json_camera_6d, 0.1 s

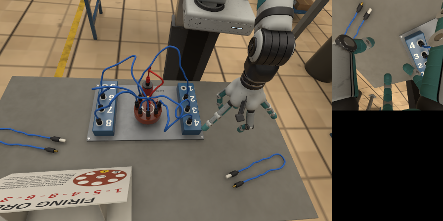R 218 14 589, 0 58 82, -19 -80 57, 74, tips 0 -52 147, 113 -36 130, 25 34 147, -24 34 147, -113 -37 129. Base. Camera 1537, 12 -53 -84
{"arm": {"position": [0.218, 0.014, 0.589], "rotation": [-0.981, 0.156, -0.115, -0.194, -0.800, 0.567], "gripper": 0.074, "thumb": [0.000, -0.052, 0.147], "index": [0.113, -0.036, 0.130], "middle": [0.025, 0.034, 0.147], "ring": [-0.024, 0.034, 0.147], "little": [-0.113, -0.037, 0.129]}, "base": [0.000, 0.000, 0.000]}

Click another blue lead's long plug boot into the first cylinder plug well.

{"arm": {"position": [0.237, 0.063, 0.616], "rotation": [-0.965, 0.202, -0.167, -0.261, -0.802, 0.538], "gripper": 0.054, "thumb": [0.000, -0.042, 0.147], "index": [0.113, -0.036, 0.129], "middle": [0.018, 0.024, 0.147], "ring": [-0.017, 0.024, 0.147], "little": [-0.113, -0.037, 0.129]}, "base": [0.000, 0.000, 0.000]}
